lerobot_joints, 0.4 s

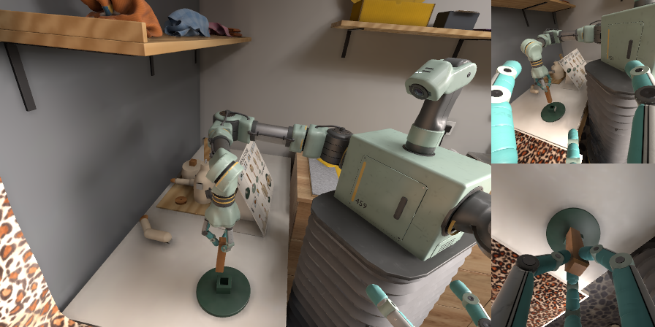R joints 93 46 -96 117 -123 104 65, 439 -209 182, 0 -1 -100, -90 44 -1, 18, tips 0 -12 145, 17 8 146, -18 9 146. L joints 37 56 -12 107 -61 102 -156, 353 215 405, -28 -96 -7, -90 23 37, 142, tips 0 82 147, 71 -41 147, -71 -41 147. Torso joints 324. Base. Camera 670 281 731, -45 -76 -47, -88 47 8
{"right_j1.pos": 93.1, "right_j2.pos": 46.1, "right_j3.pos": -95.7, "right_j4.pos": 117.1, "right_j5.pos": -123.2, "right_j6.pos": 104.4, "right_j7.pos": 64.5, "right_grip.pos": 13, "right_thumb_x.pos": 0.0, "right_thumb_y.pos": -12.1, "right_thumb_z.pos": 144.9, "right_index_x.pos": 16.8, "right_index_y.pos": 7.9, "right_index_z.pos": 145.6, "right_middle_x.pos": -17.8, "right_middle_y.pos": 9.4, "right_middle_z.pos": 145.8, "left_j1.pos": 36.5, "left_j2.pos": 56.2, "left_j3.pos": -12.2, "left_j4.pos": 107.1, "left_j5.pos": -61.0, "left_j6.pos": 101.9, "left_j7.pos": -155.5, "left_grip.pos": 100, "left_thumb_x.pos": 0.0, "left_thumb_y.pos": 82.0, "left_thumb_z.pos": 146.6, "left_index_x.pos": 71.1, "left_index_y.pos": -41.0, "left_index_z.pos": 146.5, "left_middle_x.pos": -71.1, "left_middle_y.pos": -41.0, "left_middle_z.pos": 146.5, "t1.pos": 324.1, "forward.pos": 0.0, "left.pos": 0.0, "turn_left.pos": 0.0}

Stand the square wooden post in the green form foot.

{"right_j1.pos": 92.0, "right_j2.pos": 41.6, "right_j3.pos": -94.7, "right_j4.pos": 116.9, "right_j5.pos": -123.8, "right_j6.pos": 104.7, "right_j7.pos": 68.8, "right_grip.pos": 2, "right_thumb_x.pos": 0.0, "right_thumb_y.pos": -6.1, "right_thumb_z.pos": 141.9, "right_index_x.pos": -0.3, "right_index_y.pos": 2.9, "right_index_z.pos": 137.6, "right_middle_x.pos": -1.9, "right_middle_y.pos": 3.3, "right_middle_z.pos": 138.7, "left_j1.pos": 36.5, "left_j2.pos": 56.2, "left_j3.pos": -12.1, "left_j4.pos": 107.2, "left_j5.pos": -61.0, "left_j6.pos": 101.9, "left_j7.pos": -155.4, "left_grip.pos": 100, "left_thumb_x.pos": 0.0, "left_thumb_y.pos": 82.0, "left_thumb_z.pos": 146.6, "left_index_x.pos": 71.1, "left_index_y.pos": -41.1, "left_index_z.pos": 146.5, "left_middle_x.pos": -71.1, "left_middle_y.pos": -41.0, "left_middle_z.pos": 146.5, "t1.pos": 324.1, "forward.pos": 0.0, "left.pos": -0.1, "turn_left.pos": 0.0}
